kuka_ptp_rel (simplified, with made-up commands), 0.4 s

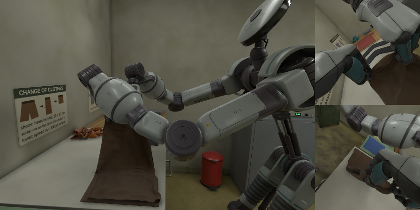R joints 84 25 -49 98 82 -93 -28, 680 14 1081, 0 -11 -99, 0 99 -11, 0, tips 20 49 152, 31 67 155, 6 69 153. L joints 82 16 -32 73 81 -93 -51, 815 10 1081, 1 -15 -99, 1 99 -15, 1, tips 21 -36 153, 29 -58 153, 7 -58 153. Torso joints 489. Base. Camera 531 865 1291, 5 -99 -16, -100 -5 2

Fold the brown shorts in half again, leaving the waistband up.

R: PTP_REL {A1 0.96, A2 -0.99, A3 -0.37, A4 -0.36, A5 -0.40, A6 -0.50, A7 0.81}
L: PTP_REL {A1 0.02, A2 0.67, A3 0.65, A4 0.59, A5 0.40, A6 -0.25, A7 -0.08}
L: GRIP(0.0)
